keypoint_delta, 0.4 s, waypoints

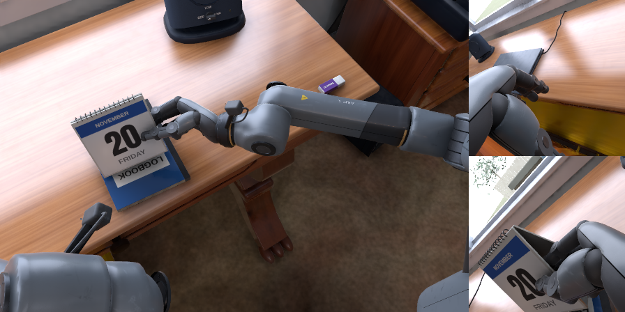R -137 677 421, -90 18 -40, -36 20 91, 0, tips 17 41 124, 24 56 125, 6 53 124, -14 43 56. L -232 549 102, 0 100 0, 98 0 -22, 96, tips 17 13 122, 29 -106 123, 6 -107 125, -18 -107 121. Camera 1475, 3 88 48, 100 -3 0

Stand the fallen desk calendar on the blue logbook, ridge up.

R510518506500500499500500499t502520492i499489495m500491496r500500500 L500500500
